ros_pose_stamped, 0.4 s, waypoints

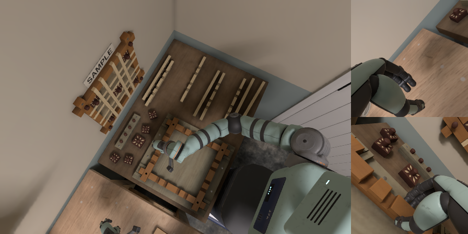R 543 -10 38, 0 0 -100, 100 -2 0, 23, tips 13 21 104, 18 56 105, 3 57 105. L 546 359 110, 0 0 -100, -100 0 0, 25, tips 12 -20 104, 18 -58 105, 4 -58 105. Base. Camera 410 89 1091, 13 -25 -96, -88 -48 0
right_pose: {position: {x: 0.5431, y: -0.0101, z: 0.0383}, orientation: {x: -0.714, y: -0.700, z: 0.003, w: 0.000}}
right_gripper: {position: 0.0229}
right_thumb: {thumb_x: 0.0125, thumb_y: 0.0209, thumb_z: 0.1043}
right_index: {index_x: 0.0181, index_y: 0.0559, index_z: 0.1051}
right_middle: {middle_x: 0.0033, middle_y: 0.0570, middle_z: 0.1048}
left_pose: {position: {x: 0.5457, y: 0.3592, z: 0.1099}, orientation: {x: 0.707, y: -0.707, z: 0.000, w: 0.001}}
left_gripper: {position: 0.0249}
left_thumb: {thumb_x: 0.0124, thumb_y: -0.0205, thumb_z: 0.1044}
left_index: {index_x: 0.0180, index_y: -0.0580, index_z: 0.1050}
left_middle: {middle_x: 0.0035, middle_y: -0.0580, middle_z: 0.1049}
base: {forward: 0.0000, left: 0.0000, turn_left: 0.000}

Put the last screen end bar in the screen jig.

right_pose: {position: {x: 0.5431, y: -0.0101, z: 0.0383}, orientation: {x: -0.712, y: -0.702, z: 0.002, w: 0.000}}
right_gripper: {position: 0.0263}
right_thumb: {thumb_x: 0.0122, thumb_y: 0.0187, thumb_z: 0.1045}
right_index: {index_x: 0.0180, index_y: 0.0582, index_z: 0.1052}
right_middle: {middle_x: 0.0032, middle_y: 0.0580, middle_z: 0.1049}
left_pose: {position: {x: 0.5459, y: 0.3589, z: 0.1100}, orientation: {x: 0.707, y: -0.707, z: 0.000, w: 0.001}}
left_gripper: {position: 0.0250}
left_thumb: {thumb_x: 0.0129, thumb_y: -0.0191, thumb_z: 0.1047}
left_index: {index_x: 0.0177, index_y: -0.0577, index_z: 0.1057}
left_middle: {middle_x: 0.0035, middle_y: -0.0578, middle_z: 0.1054}
base: {forward: 0.0000, left: 0.0003, turn_left: 0.000}
